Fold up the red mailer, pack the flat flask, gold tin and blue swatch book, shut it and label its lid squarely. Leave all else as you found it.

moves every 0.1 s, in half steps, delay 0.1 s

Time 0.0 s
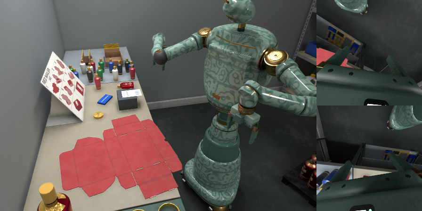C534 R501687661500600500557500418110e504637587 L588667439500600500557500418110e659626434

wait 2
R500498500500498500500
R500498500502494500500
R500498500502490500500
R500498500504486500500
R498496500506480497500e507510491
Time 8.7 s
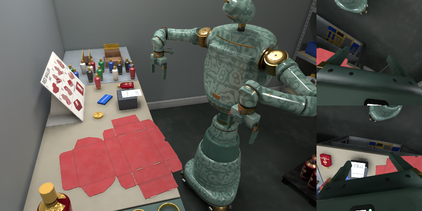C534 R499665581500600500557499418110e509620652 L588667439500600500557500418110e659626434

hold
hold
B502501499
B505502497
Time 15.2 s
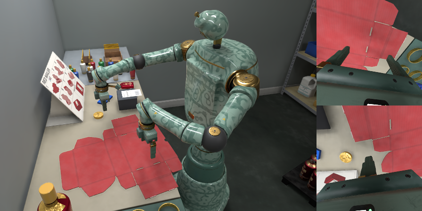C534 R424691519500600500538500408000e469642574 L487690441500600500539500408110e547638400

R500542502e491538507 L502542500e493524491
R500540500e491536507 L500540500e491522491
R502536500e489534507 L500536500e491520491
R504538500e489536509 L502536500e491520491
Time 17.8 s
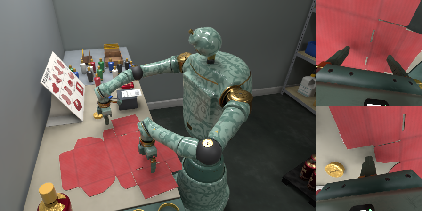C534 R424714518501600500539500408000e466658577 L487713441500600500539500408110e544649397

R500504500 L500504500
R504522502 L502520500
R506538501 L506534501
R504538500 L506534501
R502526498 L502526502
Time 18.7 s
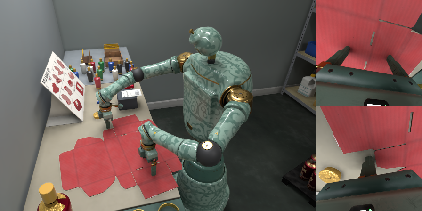C534 R425721519500600500539500408000e467662576 L488718441500600499539500408110e544652397

R509504483 L500520498
R510498481496500498500
R507490487489500495500
R501472492479500490500
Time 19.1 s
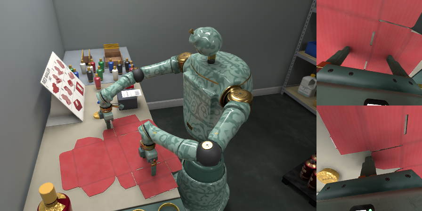C534 R426720517501600498539497408000e467662576 L488718441500600500539500408110e544652398

R505456486469500487500
R508452479463500485500
R511454471462500483500
R516458458466498483500
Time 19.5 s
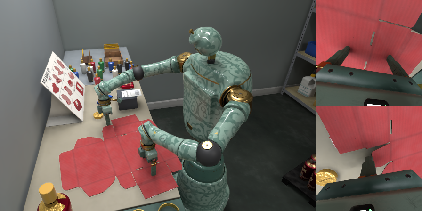C534 R427711514510596474537472411000e467661582 L488718441500600499539500408110e544653397

R523464446471498487500
R530478431481500492500
R529490425
R529504423502500500500
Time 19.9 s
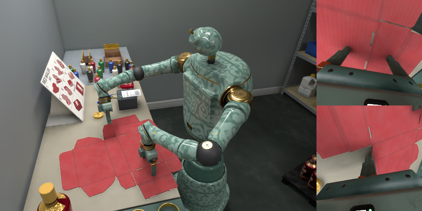C534 R433706501516591461535458416000e467662579 L488718441500600499539500408110e544653397

R528514429506500503500
R524528434517500507500
R521540444525500512500
R514550457532500515500
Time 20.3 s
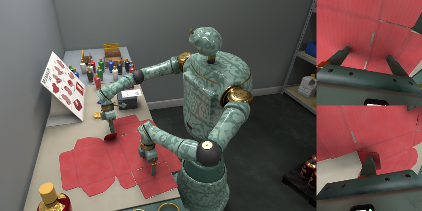C534 R438711488512595472537469412000e467662565 L488718441500600499539499408110e544652398

R509552469533500515500
R503534486521500508500
R500508498508500503500
R501472528506500503500
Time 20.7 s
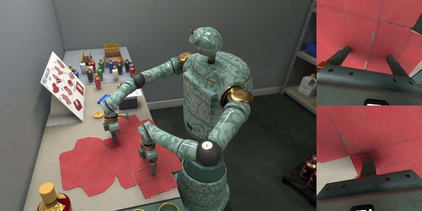C534 R440718485506599487538486409000e468661555 L488718441500600500539500408110e544652398

R509448555511500505500
R526462582517500507500
R543494595519500506500
R557512593514500503500
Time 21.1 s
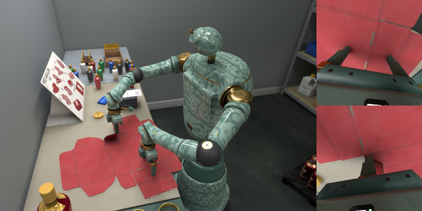C534 R445711499500600497539497408000e465657569 L488718441500600500539500408110e544652398

R564512589
R566510586
R568510586502500498500
R568508584
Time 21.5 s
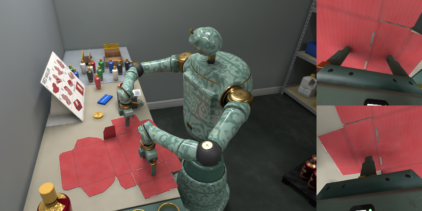C534 R458713517499600499539500408000e467656588 L488718441500600500539500408110e544653397

R570508584
R570508586
R568510582
R556522563
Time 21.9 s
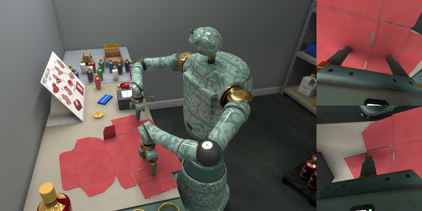C534 R472714535499600500539500408000e473655606 L488718441500600500539500408110e544653397

R542536544
R522538522
R509530505500500498500
R502518496
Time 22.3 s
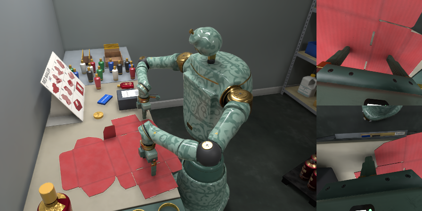C534 R478720541500600500539500408000e477658612 L488718441500600499539500408110e544652398

hold
hold
R501508488
R502504480
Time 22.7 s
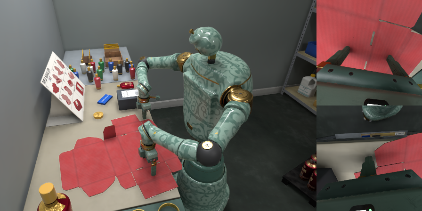C534 R478720541500600501539501408000e476658611 L488718441500600499539499408110e544653398

R502498480496502496500
R501488486490502497500
R501472492477500492500
R503458488469498487500
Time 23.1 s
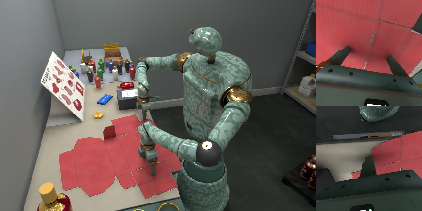C534 R478718538503600493538493408000e477657613 L488718441500600499539500408110e544653397

R506452481462500483500
R510454473462500483500
R515458463467500487500
R520464450473500488500
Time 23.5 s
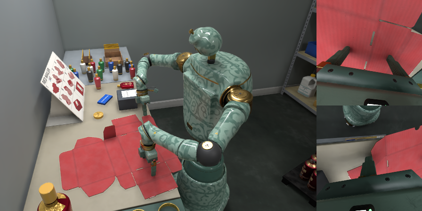C534 R480708533513594468536466413000e483654621 L488718441500600499539499408110e544653397

R526480435483500491500
R531498423
R529514419502500500500
R526514427506500503500
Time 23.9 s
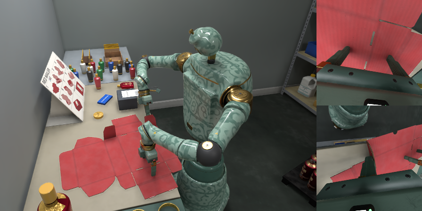C534 R486706519517591462535459416000e477658611 L488718441500600499539499408110e544652397

R524526438517500509500
R521540446525500512500e460522389
R514550457532500515500e468516388
R507552471531500513500
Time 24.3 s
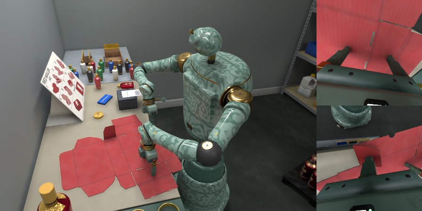C534 R491713508510597478537476410000e469663590 L488718441500600499539499408110e544653397

R503532486521500510500
R500510498
R489478511504500502500
R476456522506500501500
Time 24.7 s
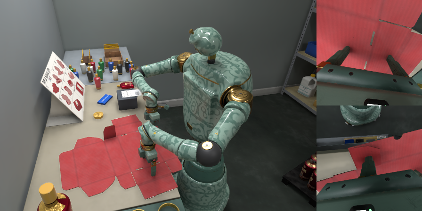C534 R491716507505599488538487409000e467661582 L488718441500600499539499408110e544652397

R458460526510500503500
R444478525512500505500
R438496524514500505500
R440506520514500505500
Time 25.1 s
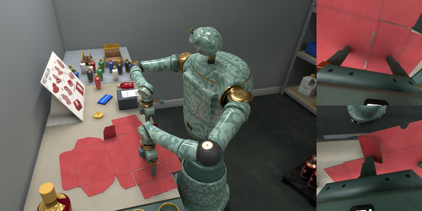C534 R481710512502600495538495408000e465654585 L488718441500600499539499408110e544652397

R457506512
R478504504504500502500
hold
hold
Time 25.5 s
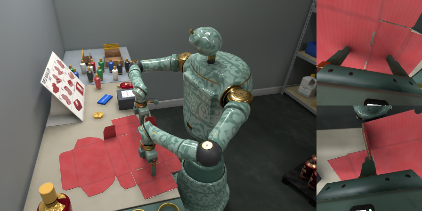C534 R475711514501600500539499408000e465653585 L488718441500600499539500408110e544652397

R498500500
hold
hold
R466506483497500506540 L517490492502498500460
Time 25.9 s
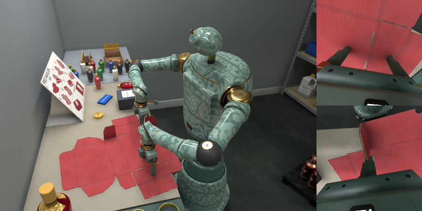C534 R475711514500600500539500408000e465653585 L488718441500600499539500408110e544652397

R435510466495502514540e500518480 L539462482502500500460
R420512457494502519540 L566460472500500500460
R426512461493500517540 L591480468500500500460
R443526471493500513540 L603496465500500500460
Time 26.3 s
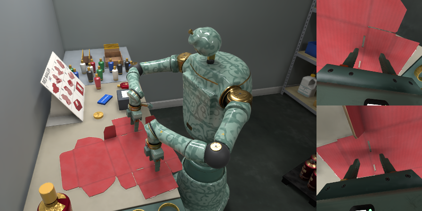C534 R460714507490599496538500407080e465656580 L500713436500600500539500408033e555648390

R464538481497500508530 L603500465500500498468
R483540491498500504500 L603500465
R496532496 L599504467
R502520500 L563520482
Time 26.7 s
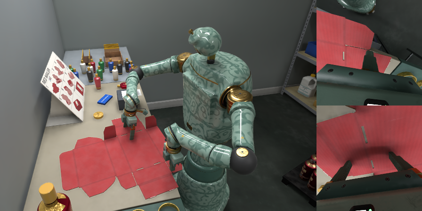C534 R456719504486599494538500407110e466660579 L521713429500600500539500408000e575647384

L522538498
L498538504
L496526502
L498512500
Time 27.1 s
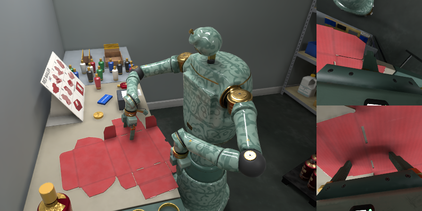C534 R456719504486599495538500407110e466660578 L524720429500600500539499408000e577650384

L498504500
hold
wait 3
L496502498
L494502499
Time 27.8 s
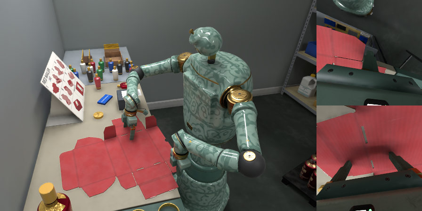C534 R456719504486599495538500407110e466660578 L524720429500600500539499408000e577650384

hold
hold
hold
L495496509
L493494517
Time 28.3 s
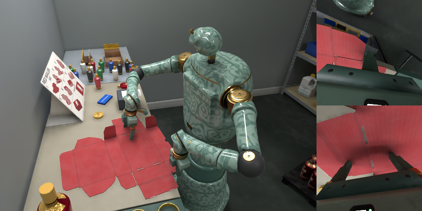C534 R456719504486599495538500407110e466660578 L523720430500600500539499408000e576651384

L493490515504500502500
L495484509511500505500
L493470509521500510500
L491458513531500513500
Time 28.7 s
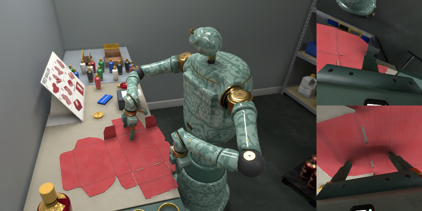C534 R456719504486599494538500408110e466660579 L523717432497600506539507408000e579649383

L488454519537500515500
L484452528540500516500
L481456538535500515500
L476464550529500511500
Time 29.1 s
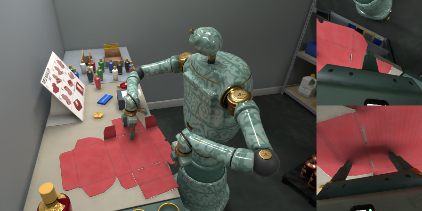C534 R456719504486599494538500408110e466660579 L520707437487594531537534413000e589647383

L471478561519500506500
L470492571
L468504573498500500500
L470514571492500497500
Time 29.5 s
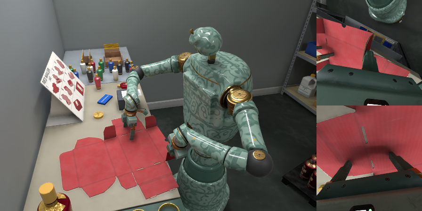C534 R456719504486599494538500408110e466660579 L514705450484591538536541416000e578649384

L474528563483500493500
L477542554475500490500
L482552542469500487500
L487552529467500487500
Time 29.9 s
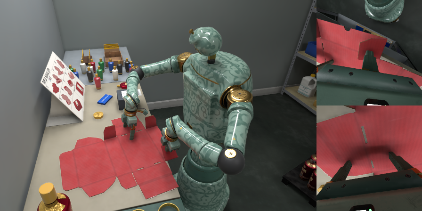C534 R456719504486599494538500408110e466660579 L510713462491597522538524411000e556653391

L493534515477500492500
L498510502
L509478487498500498500
L520456474496500496500
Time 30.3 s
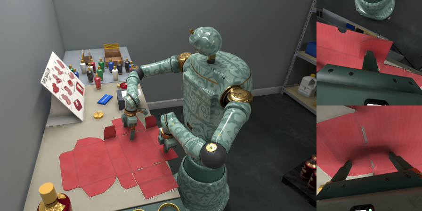C534 R456719504486599494538500408110e466660579 L510715463495599512539513409000e548652394

L528454459489500495500
L538468454485500493500
L551486465485500493500
L561498482487500493500
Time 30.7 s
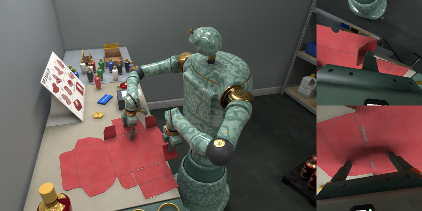C534 R456719504486599494538500408110e466660579 L518708455498600503539504408000e553644391

L565504504
L562506516
L535504513
L506502503
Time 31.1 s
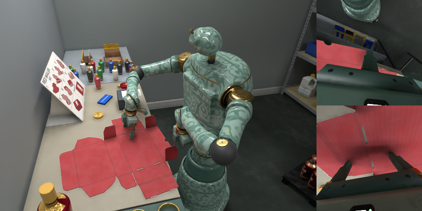C534 R456719504486599494538500408110e466660579 L529709457500600500539500408000e554643390

L488502495
L483500493
L475486490
L465468485
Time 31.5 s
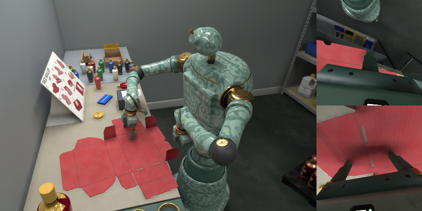C534 R455719504486599494538500408110e466660579 L526708456500600500539500408000e554642390

L456460482
L450462480
L446468479
L442476477
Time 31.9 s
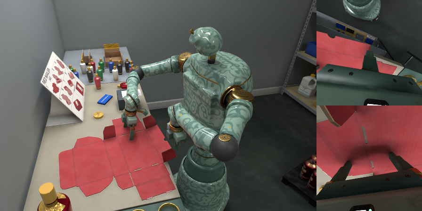C534 R455719504486599494536500407110e466660578 L518700452501600501539500408000e554637390

L438486476498500502500
L433496474
L436510476
L436520476
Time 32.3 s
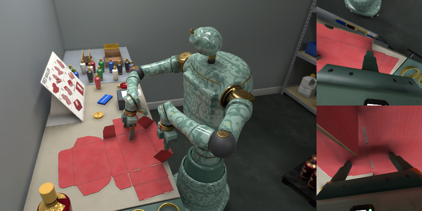C534 R455719504485599494535500406110e466660578 L506697448500600500539500408000e551635392

L440532475
L448538479
L468536485
L493526495
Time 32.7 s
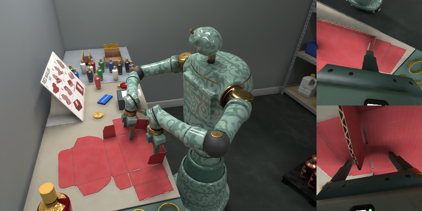C534 R455719504486599495536500407110e466660578 L495700443499600500539500408000e547638394

L521502508
L540484516
L546470520
R502518504 L537464513
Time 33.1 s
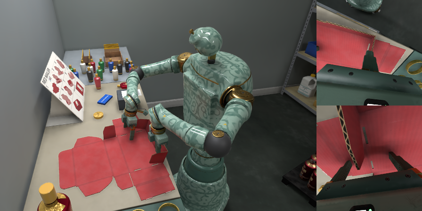C534 R456719504486599494537500407110e466660578 L501696446499600500539500408000e549635393

R502506504 L500478478
R505492506 L462498439e515516491
R511490507 L445514421e513526491
R517494507 L440522417
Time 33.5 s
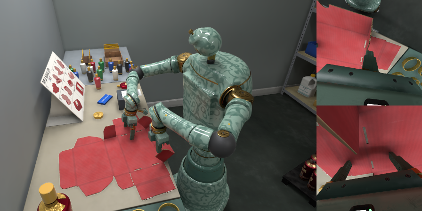C534 R456718505487599495538500407110e466659579 L497695437500600500539500408000e552636391

R515508507 L441532425
R506518503 L437544429
R500524500 L436550432
R500526500 L438552431
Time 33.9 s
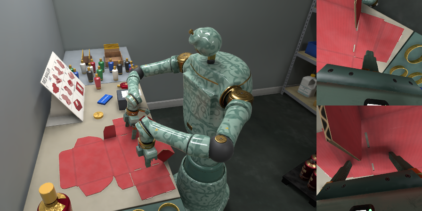C534 R458719506486599494538500407110e466660580 L485702421501600501539500408000e550642392

R500528500 L436552432
L438550435
L460534457
hold
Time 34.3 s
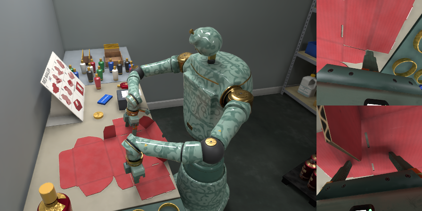C534 R458719506486599495538500407110e466660580 L474711409501600501539500408000e544648397

hold
hold
hold
hold
L494502499
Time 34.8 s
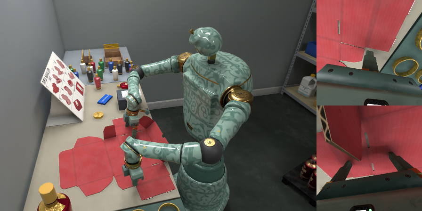C534 R458719506486599495538500407110e466660580 L474711409500600500539500408000e544648397

hold
hold
hold
R500528500 L487528491
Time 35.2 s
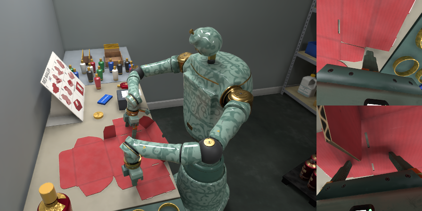C534 R458719506486599495538500407110e466660580 L474711409500600500539500408000e544648397

L479550486
L481552490
L490534497
L496516500
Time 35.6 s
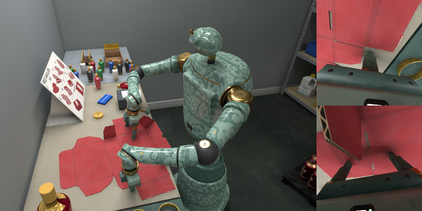C534 R458719506486599494538500407110e466660580 L471719407500600500539500408000e541653400

hold
hold
L490512503500502500500
L483510508500504500500
L475508510500506500500
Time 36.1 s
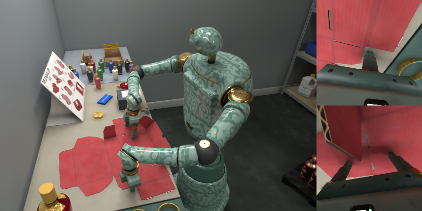C534 R458719506486599494538500407110e466660580 L471719407500600499539499408000e540653400

L473506511502504500500
L479500508504502502500
L486492505511502505500
L489474509521500510500
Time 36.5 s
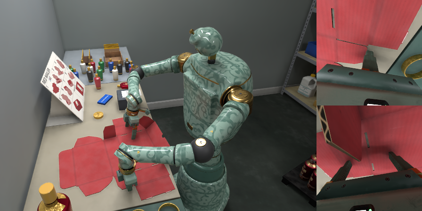C534 R458719506486599495537500407110e466660580 L467719408500600501536501407000e538653402

L491458515531500513500
L488452523539500514500
L487454529539500514500
L482460542535500513500
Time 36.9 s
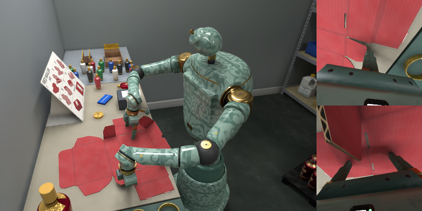C534 R458719506486599495537500407110e466660580 L466710410491597523535524409000e543652398

L477466554531500511500
L472480569519500506500
L470492573508500503500
L471506575498500500500
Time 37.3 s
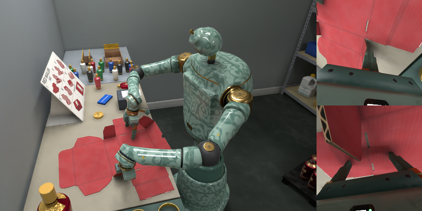C534 R458719506486599495537500407110e466660580 L462704422485591539533541415000e541653400

L470516573494500497500
L474528565483500493500
L477542554475500490500
L482552542467500489500
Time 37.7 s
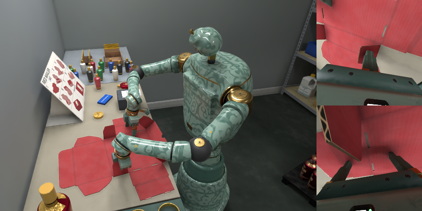C534 R458719506486599495537500407110e466660580 L456708436488594531534533412000e532653408

L487554529467500487500
L493534513479500492500
L496510500490500497500
L500474476494500499500
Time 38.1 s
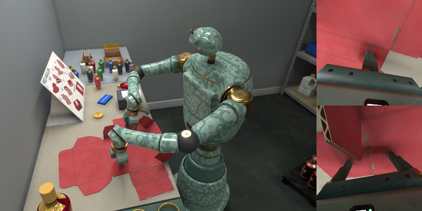C534 R458719506486599495537500407110e466660579 L454716441495599513536514408000e526654415

L498446454492500497500
L491452428482500500500
L480480417476500500500
L454500432482500502500
